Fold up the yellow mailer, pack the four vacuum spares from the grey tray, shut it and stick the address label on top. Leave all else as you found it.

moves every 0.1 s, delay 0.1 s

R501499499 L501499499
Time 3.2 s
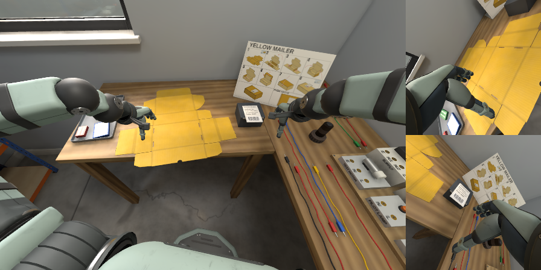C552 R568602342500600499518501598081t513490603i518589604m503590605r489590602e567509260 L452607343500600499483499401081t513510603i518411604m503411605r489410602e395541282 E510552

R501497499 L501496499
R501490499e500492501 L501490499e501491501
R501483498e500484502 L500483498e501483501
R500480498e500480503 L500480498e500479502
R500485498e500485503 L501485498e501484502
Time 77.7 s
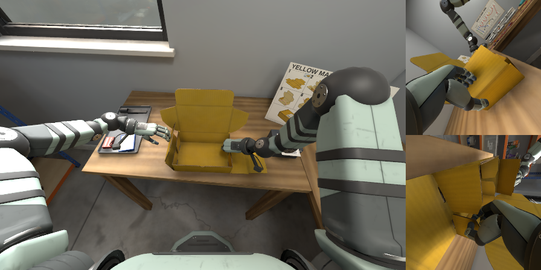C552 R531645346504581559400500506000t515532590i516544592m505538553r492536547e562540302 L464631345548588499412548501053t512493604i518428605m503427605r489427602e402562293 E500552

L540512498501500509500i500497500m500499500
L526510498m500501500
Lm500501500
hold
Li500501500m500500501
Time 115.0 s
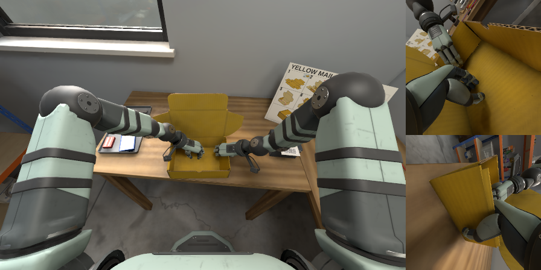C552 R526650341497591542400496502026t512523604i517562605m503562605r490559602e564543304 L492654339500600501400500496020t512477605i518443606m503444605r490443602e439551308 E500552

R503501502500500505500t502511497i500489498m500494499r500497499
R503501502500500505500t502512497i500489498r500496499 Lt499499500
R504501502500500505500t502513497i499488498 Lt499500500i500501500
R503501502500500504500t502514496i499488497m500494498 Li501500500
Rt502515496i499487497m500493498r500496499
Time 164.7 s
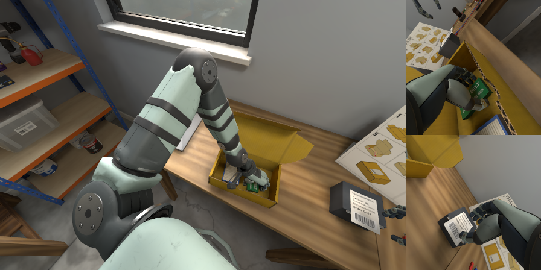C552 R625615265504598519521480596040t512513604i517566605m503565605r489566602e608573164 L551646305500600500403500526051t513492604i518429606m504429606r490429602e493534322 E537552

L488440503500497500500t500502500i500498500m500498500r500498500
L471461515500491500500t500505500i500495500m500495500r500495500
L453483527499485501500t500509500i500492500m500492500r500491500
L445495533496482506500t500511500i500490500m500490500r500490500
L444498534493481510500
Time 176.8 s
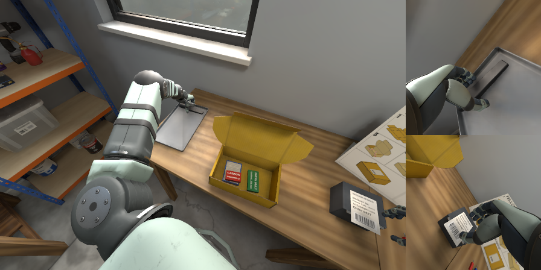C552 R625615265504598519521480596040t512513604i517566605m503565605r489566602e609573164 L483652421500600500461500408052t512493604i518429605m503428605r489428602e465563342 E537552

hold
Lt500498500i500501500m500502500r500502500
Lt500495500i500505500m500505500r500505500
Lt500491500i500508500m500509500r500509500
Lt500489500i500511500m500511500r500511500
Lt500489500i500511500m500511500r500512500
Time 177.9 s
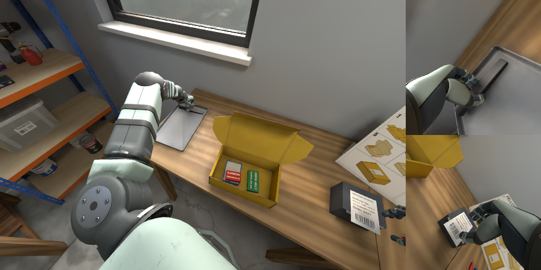C552 R625615265504598519521480596040t512513604i517566605m503565605r489566602e609573164 L483653421500600500461500408026t513480604i517442605m503441605r489443602e465564342 E537552

Lt500489498i500507499r501503499
hold
Lr500502500
Lm500503499
hold
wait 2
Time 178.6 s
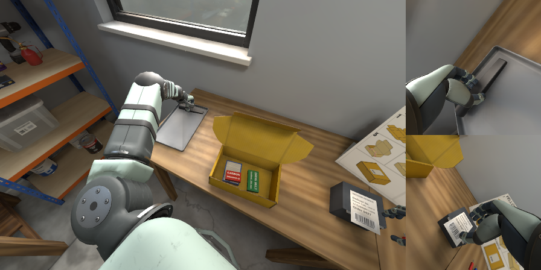C552 R625615265504598519521480596040t512513604i517566605m503565605r489566602e609573164 L483653421500600500461500408023t513479604i518443605m503443605r489444603e465564342 E537552

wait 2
L499499499e491502501
L498499499e486502501
Le483503500
Lt499489497r501503499e486504500
L499499499e486506500
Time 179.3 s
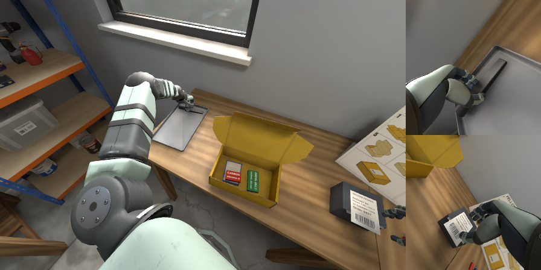C552 R625615265504598519521480596040t512513604i517566605m503565605r489566602e609573164 L483653421500600500460500408023t513479604i518443605m503443605r489444603e460563342 E537552

Le487507500
Le486508499
L499499499e490509501
L498499500e490509499
Le492510500
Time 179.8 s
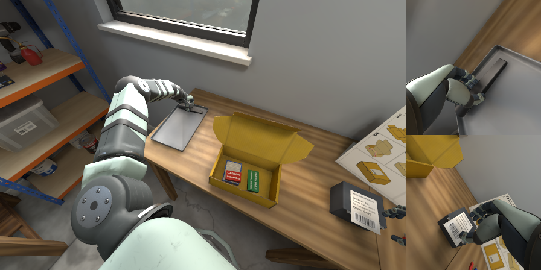C552 R625615265504598519521480596040t512513604i517566605m503565605r489566602e609573164 L483653421500600500460500408023t513479604i518443605m503443605r490444602e452566342 E537552

L499496499500499500500e491508499
L499478498e492492498
L500460495
L503456479
L505467458
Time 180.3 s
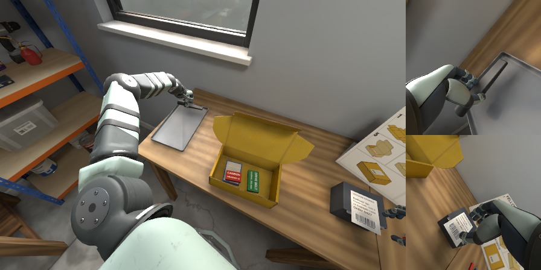C552 R625615265504598519521480596040t512513604i517566605m503565605r489566602e609573164 L483642419500600500460500408023t513479604i518443605m503443605r490444602e446564340 E537552

L507479444
L509487437
L510492435500499500500e466499483
L510493435e471504485
L510492435e477505487
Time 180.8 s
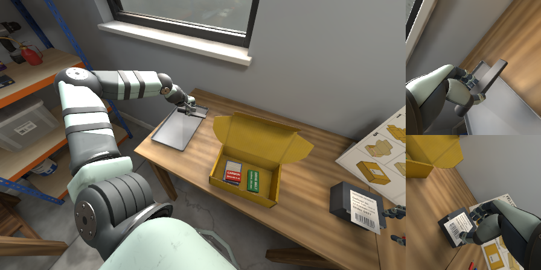C552 R625615265504598519521480596040t512513604i517566605m503565605r489566602e609573164 L488633386500600502461501408023t513479604i518443605m503443605r490444602e424556329 E537552

L510492434
L510491434496500501500
L509491435490500503500
L511491437480500507500
L517491441474500511500
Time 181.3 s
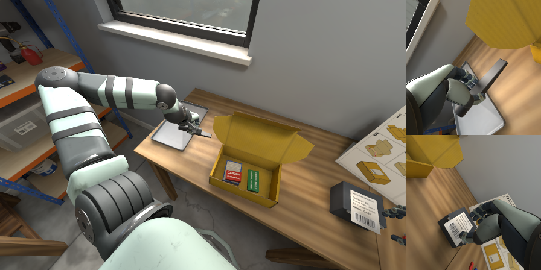C552 R625615265504598519521480596040t512513604i517566605m503565605r489566602e610573165 L493628352496599488461488409023t513479604i518443605m503443605r490444602e425548327 E537552

L533493451482500512500
L550496461494501509500
L560499468505501504500
L562499472511501500500
L561499473515501494500
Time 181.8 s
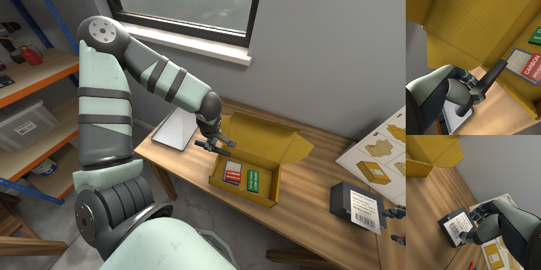C552 R625615265504598519521480596040t512513604i517566605m503565605r489566602e609573164 L516625333483597483463478410023t513479604i518443605m503443605r490444602e466528326 E537552

L560500473517500489500
L557502474515500486500e572503473
L553508477512500486500e563512475
L534524487
L515539495502500497500
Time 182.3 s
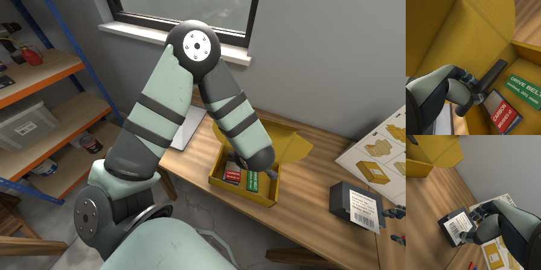C552 R625615265504598520521480596040t512513604i517566605m503565605r489566602e609573165 L544628323501600506461506408023t513479604i518443605m503443605r490444602e497529316 E537552

L503544500
L498540500
L497530500
L498520499
L499510500
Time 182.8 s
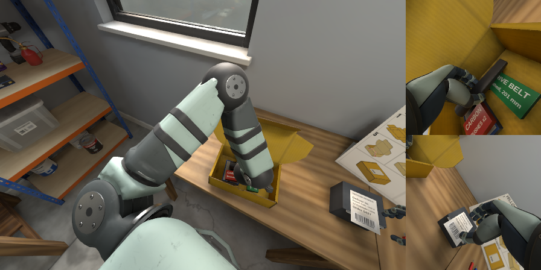C552 R624615265504598519521480596040t512513604i517566605m503565605r489566602e609573164 L546649322502600506461507408023t513479604i518443605m503443605r490444602e512546314 E537552

hold
hold
hold
L499500500
hold
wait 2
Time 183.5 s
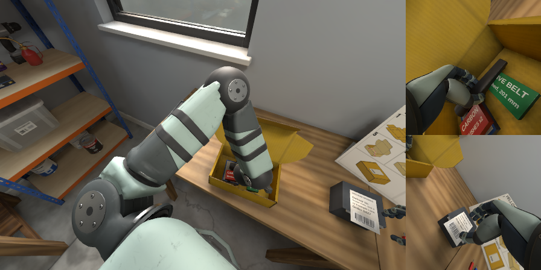C552 R625615265504598519521480596040t512513604i517566605m503565605r489566602e609573165 L546649322502600506461507408023t513479604i518443605m503443605r490444602e513546315 E537552

R500494508503504510500t500501500i500499500m500499500r500499500 Lt499491498m500502500r500502499
R501490516506509521500t500505500i500495500m500495500r500496500 L499496500t500496499i500502499m500501500r500501500
R501489520507511525500t501505500i500497500m500499500r500495500 L499475500t500501500i500499500m500500499r500499500
R501489520508510525500t501515498i500492499m500496499 L497452500500500499500m500499500
R500489519508510525500t500501500i500498500m500498500r500499500 L488442498499500498500i500499500r500499500
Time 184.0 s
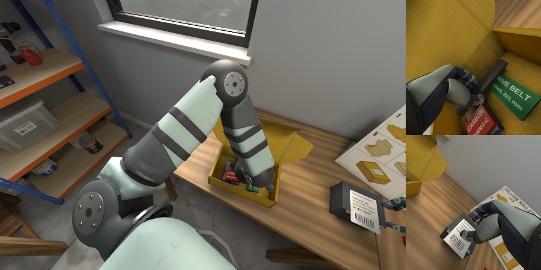C552 R624612272479594528538481591033t513517604i517562605m503563605r489562602e610568167 L546642322503600506461507408026t513481604i518442605m503443605r490444602e511543314 E537552

R499489518508511525500t500506499i500495499m500497499r500499500 L477446499496501498500t500501500i500499500m500498500r500499500
R499489519507511525500t500495501i500502500m500499500 L462461503485501505500t500502500i500498500m500497500r500497500
R499490520507510524500 L449477506473500513500t500505500i500495500m500495500r500494500
R500491521508510524500 L441485507467499512500t500504500i500495500r500493500
R500491519508510524500 L438487507468498506500m500497500
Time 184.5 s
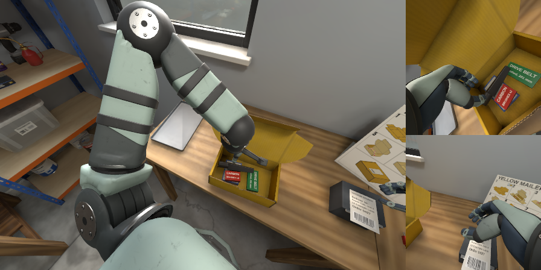C552 R624606284448571547560492579028t513520604i517560605m504560605r489561602e613564174 L529622323493598480462479410032t513484604i518439605m503439605r490439602e479525321 E537552

R499494511505507516500 L443485507474496495500
R498496503502503506500 L449482508482494486500m500499500
L462478514489494479500t500497500i500503500m500503500r500503500
L484470527498495471500t500496500m500501500e424566489
R500500499500500500500 L504464539506496464500t500500501i500501500r500501500e444579491
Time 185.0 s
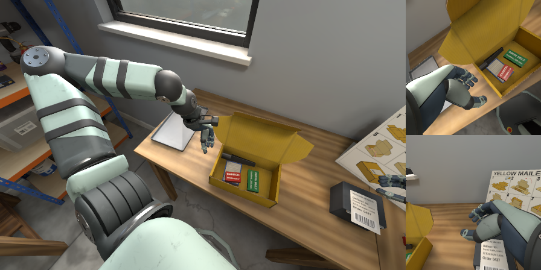C552 R624603288440557555568500574029t513519604i517561605m504560605r489561602e614564176 L506612327515583447459456420034t513484604i518437605m503438605r490437603e427541325 E537552

L514462543515498459500t500500501i500501500r500502500e459583488
L515462544516498460500t500496500i500504500m500502500e473566484
L515461545505500467500t500498500i500501500m500502500
L514467539496502478500
L509483521496502490500
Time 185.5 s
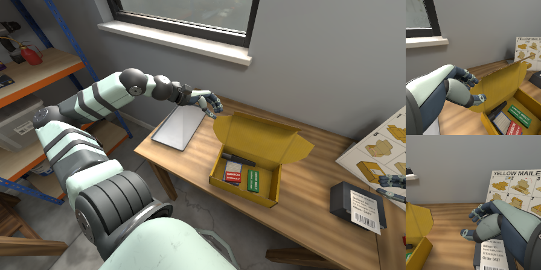C552 R625603288440557555568500574029t513519604i517561605m504560605r489561602e615564176 L515591350566562458446500416029t513481605i518441605m503439605r490439602e408573319 E537552

L503495505
hold
hold
hold
hold
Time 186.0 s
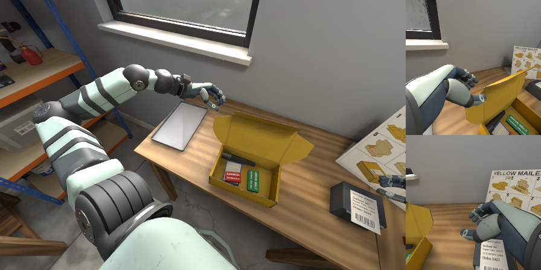C552 R624603288440557555568500574029t513519604i517561605m504560605r489561602e614564176 L517588353569558456446500416029t513481605i518439605m503440605r490439602e409571320 E537552

R499500501 L500500500
hold
hold
hold
B498499503
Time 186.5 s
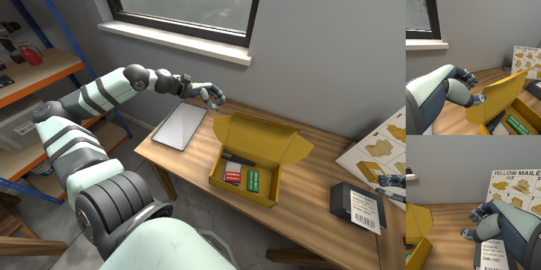C552 R624603288440557555568500574029t513519604i517561605m504560605r489561602e614564176 L517588353569558456446500416029t513481605i518439605m503440605r490439602e409571320 E537552

B489494515
B477487533
B465480549
B459476559
B457476560
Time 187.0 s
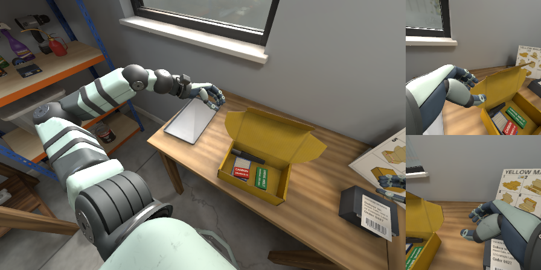C552 R624603287440557555568500574029t513519604i517561605m504560605r489561602e614564174 L516588353569558456445500416029t513481605i518439605m503440605r490439602e409571319 E537552

B461478555
L503502503 B471483542
B484491524
hold
hold
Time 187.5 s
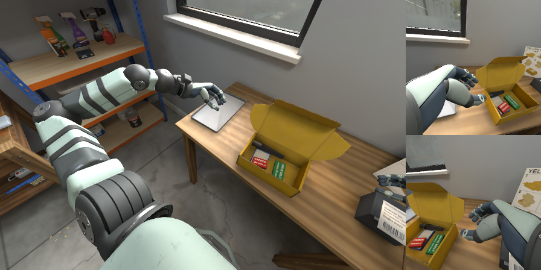C551 R624603289440557556568500574029t513519604i517561605m504560605r489561602e615564178 L517588354569558456446501416029t513482605i518439605m503440605r490439602e410571323 E537552

hold
hold
hold
hold
hold
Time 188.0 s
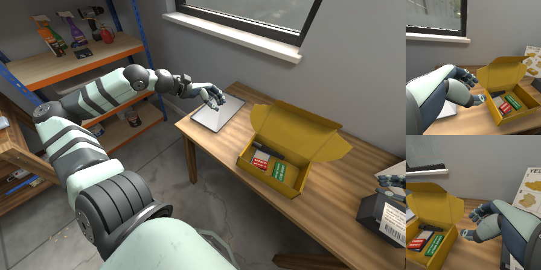C552 R624603288440557555568500574029t513519604i517561605m504560605r489561602e614564176 L517588353569558456446500416029t513482605i518439605m503440605r490439602e409571321 E537552

hold
hold
hold
E498500
E482500
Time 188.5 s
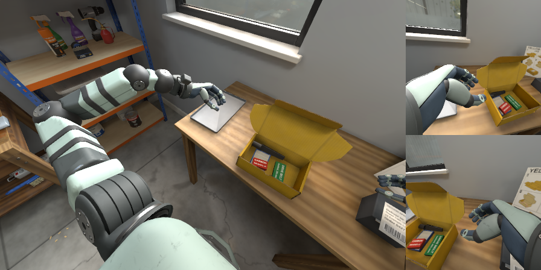C552 R624603288440557555568500574029t513519604i517561605m504560605r489561602e614564176 L517588353569558456446500416029t513482605i518439605m503440605r490439602e409571320 E537552

E452500
E418500
E392500
E384500
E396500
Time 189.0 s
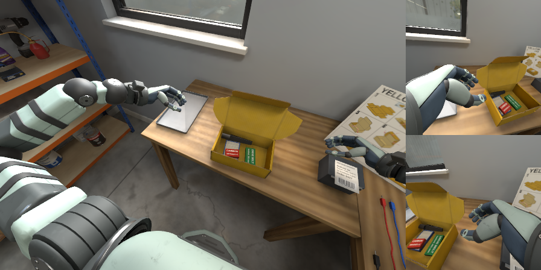C552 R593603332423557527533500594029t513519604i517561605m504560605r489561602e628564225 L468588350580558486483500401029t513482605i518439605m503440605r490439602e382571277 E514552

E426500
hold
hold
hold
hold
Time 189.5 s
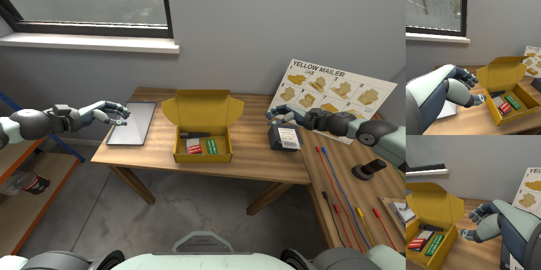C552 R565603352418557507508500600029t513519604i517561605m504560605r489561602e626564257 L440588337581558507508500400029t513482605i518439605m503440605r490439602e375571245 E500552

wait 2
R499499503 L500503502
R494499523500501503500 L500520516
R489499541501501505500 L500537533500499499500
R489501534 L502537549500499498500
R494501518500500502500 L507526556501499496500
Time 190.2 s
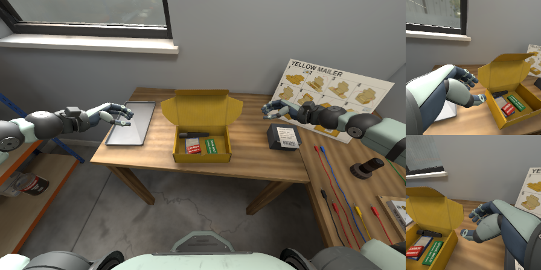C552 R561603363416554507508500600029t513519604i517561605m504560605r489561602e620559270 L440598347582557507509500400029t513482605i518439605m503440605r490439602e378563256 E499552

R494497524501501504500 L514511557502499494500
R487498538501502506500 L520502555502498493500
R475505537501501505500 L526503547501498494500
R468513526500501503500t500502500m500499500r500499500 L530509535501499495500t500498500i500502500m500501500r500503500
R472513512t500505500i500496500m500496500r500496500 L529510519t500495500i500506500m500504500r500506500
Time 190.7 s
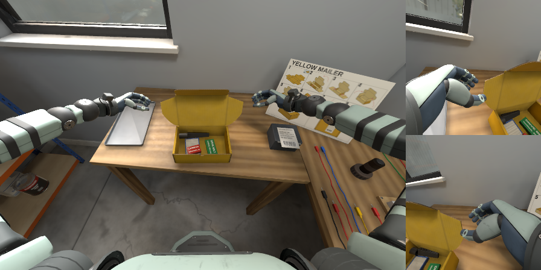C552 R553605378412547508509500600029t513519604i517561605m504560605r489561602e610561284 L449605374587549509511500401029t513482605i518439605m503440605r490439602e391560281 E499552

R479508502i500493500 L524509506
R485505498t500504500i500491500m500496500r500496500 L518506499t500495500i500506500m500504500r500506500
R489504498t500504500i500496500m500496500r500496500 L513505498t500495500i500505500m500504500
R491505500t500504500i500497500m500496500r500496500 L511505500i500501500m500504501
R492505501i500497500m500496500r500496500 L509505501t500498499i500502499m500499500r500503500
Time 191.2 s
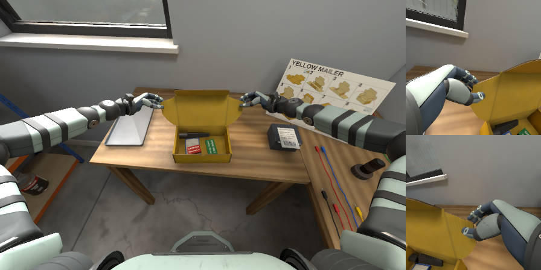C552 R544609381412547509510500599018t513524604i517553605m504556605r489556602e607562288 L459609378588547510511501401018t513476605i518446606m503444605r490447603e395561287 E499552

R495502500t500504500i500496500m500496500r500496500 L505503500t500491497i500507498m500502499r500505500
Rt499504500i500496500m500496500r500496500 L502500499t501484494i499511497m500504498r500505500
Rt499504500i500496500m500496500r500496500 Lt500501500i500500501m500501500r500502500
R500499498t500505500i500496500m500496500r500496500 Lt500505502i500495501m500503501r500503500
Rt500505500i500496500m500496500r500496500 Lt499508503m500503501r500506500
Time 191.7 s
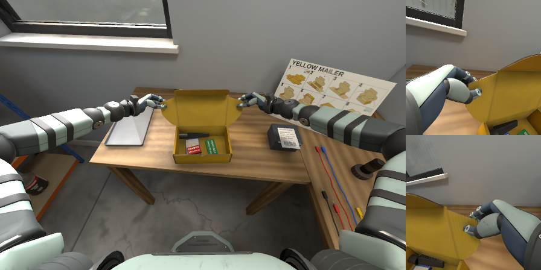C552 R541610381412547509510500599007t512529605i517548605m504549605r489550602e606563289 L462610378587547510511500401005t513467602i517451605m503448604r490452603e397562288 E499552

Rt500505500i500496500m500496500r500496500
Rt500500499i500499500m500496500r500496500 Lm500505500
Rt500500499i500500499m500496500r500496500 Lt500501500m500505500r500502499
Rt501509497i500495498m500499499r500495500 Lm500505500
Rt501518494i499491497m500498498 Lt500497500r500499499
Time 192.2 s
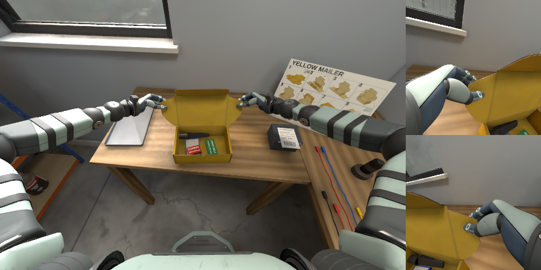C552 R541610381412547509510500599002t513531605i518546605m504544605r489544602e606563289 L462610378587547510511500401011t512474605i518447605m503454605r489458602e397562288 E499552

Rt502524490i499487495m500497497 Lt501489497i500505499m500501499r500498500
Rt502521491m500495497r501497499 Lt502481493i499509497m500503497
Rr501496498 Lt502479491i499511496m500504497r500501499
Ri499486494 Lt502485494m501505497
Lt501487495i500508497m501506497r500502499
